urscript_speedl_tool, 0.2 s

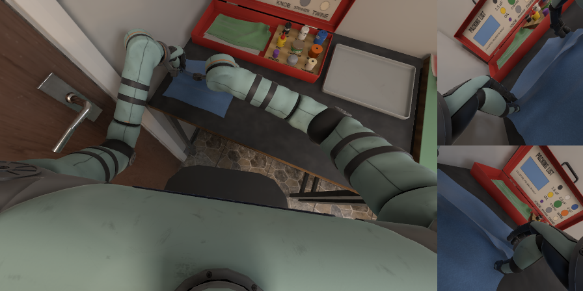R 34 517 399, 3 100 6, 41 -7 91, 46, tips 13 10 104, 17 69 105, 3 69 105. L -144 505 457, 2 100 6, -41 7 -91, 0, tips 13 -32 105, 18 -44 106, 3 -41 107. Base. Head 8 66. Camera 548, -1 95 30, 100 2 0

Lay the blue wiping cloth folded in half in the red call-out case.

speedl(in_tool([-0.001, -0.011, -0.008, 0.03, -0.01, 0.00]), a=5) # right
rq_move(108) # right
set_thumb([0.000, 0.000, 0.000]) # right
set_index([0.000, 0.000, 0.000]) # right
set_middle([0.000, 0.000, 0.000]) # right
speedl(in_tool([0.002, -0.002, -0.020, -0.03, 0.02, 0.00]), a=5) # left
rq_move(255) # left
set_thumb([0.000, 0.000, 0.000]) # left
set_index([0.000, 0.000, 0.000]) # left
set_middle([0.000, 0.000, 0.000]) # left
set_base([0.000, 0.000, 0.00])
set_head([0.00, 0.00])
